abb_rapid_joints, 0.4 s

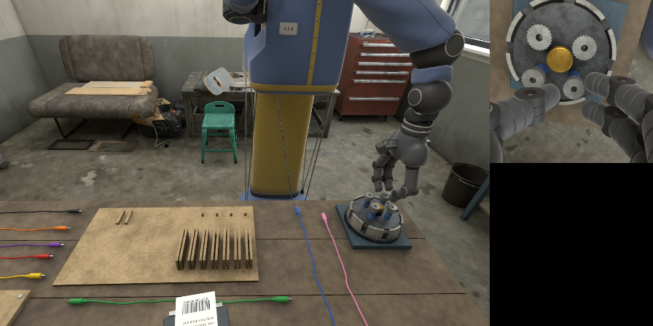R joints 114 -6 -127 96 -48 19 4, 691 199 131, 1 1 -100, -99 -14 -1, 21, tips 0 -23 176, 15 22 178, -15 21 178. Torso joints 732. Base. Camera 1229 -190 579, -82 -1 -57, -2 100 1
MoveAbsJ [113.8,-5.9,-127.3,96.2,-47.9,18.6,3.7], vmax, fine, tool0;
g_MoveTo 21.5;
Set_thumb [0.0,-22.6,176.2];
Set_index [15.2,21.7,178.3];
Set_middle [-15.2,21.0,177.7];
Set_torso [732.0];
Set_base [0.0,0.0,0.0];

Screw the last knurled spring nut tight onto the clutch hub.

MoveAbsJ [119.2,-10.2,-134.7,97.5,-37.0,21.7,-39.9], vmax, fine, tool0;
g_MoveTo 21.7;
Set_thumb [0.0,-22.3,176.1];
Set_index [15.2,21.8,178.2];
Set_middle [-15.2,21.1,177.6];
Set_base [0.0,-0.1,0.0];
